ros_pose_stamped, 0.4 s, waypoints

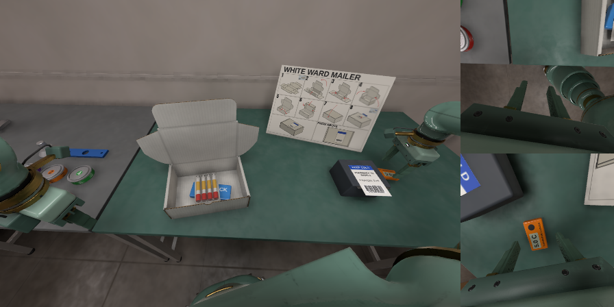R 311 -689 51, -3 -4 -100, 89 -46 -1, 72. L 350 266 151, 1 0 -100, -50 -87 0, 40. Base. Head -16 48. Camera 145 -23 503, 64 -18 -74, -27 -96 0
right_pose: {position: {x: 0.3108, y: -0.6890, z: 0.0506}, orientation: {x: 0.853, y: 0.521, z: -0.023, w: 0.009}}
right_gripper: {position: 0.0721}
left_pose: {position: {x: 0.3500, y: 0.2658, z: 0.1513}, orientation: {x: -0.966, y: 0.259, z: -0.003, w: 0.001}}
left_gripper: {position: 0.0403}
base: {forward: 0.0000, left: 0.0000, turn_left: 0.000}
head: {pan: -0.278, tilt: 0.838}

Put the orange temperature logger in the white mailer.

right_pose: {position: {x: 0.3081, y: -0.6926, z: 0.0192}, orientation: {x: 0.853, y: 0.521, z: -0.002, w: -0.002}}
left_pose: {position: {x: 0.3503, y: 0.2663, z: 0.1503}, orientation: {x: -0.967, y: 0.256, z: -0.004, w: -0.001}}
base: {forward: -0.0001, left: 0.0000, turn_left: 0.000}
head: {pan: -0.276, tilt: 0.838}
